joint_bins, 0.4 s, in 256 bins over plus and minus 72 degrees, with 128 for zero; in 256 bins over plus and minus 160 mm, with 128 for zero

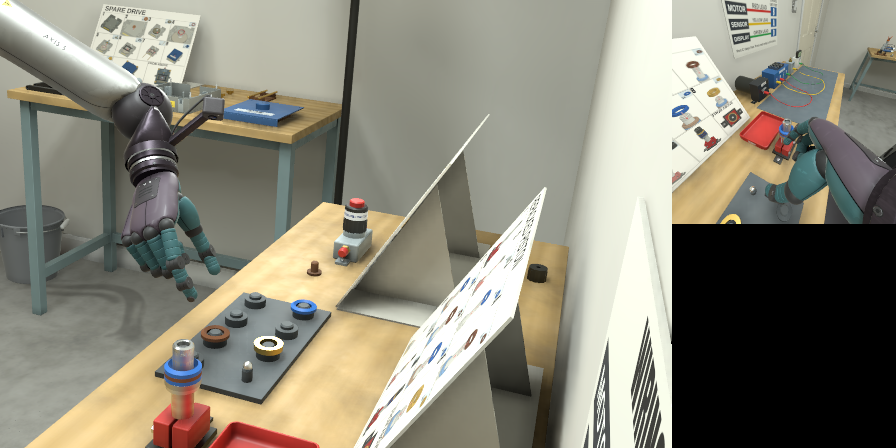R joints -35 38 -62 106 -20 54 147, 437 -249 154, 30 -45 -84, -82 -58 2, 44, tips 15 6 125, 15 87 125, 6 43 74, -10 40 63, -21 39 57. Torso joints 662. Base. Camera -58 -939 536, 68 65 -34, 71 -70 8

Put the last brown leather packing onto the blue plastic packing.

128 143 140 120 136 125 133 118 128 128 128 128 128 128 128 128 128 128 128 130 128 128 129 128 128 128 128
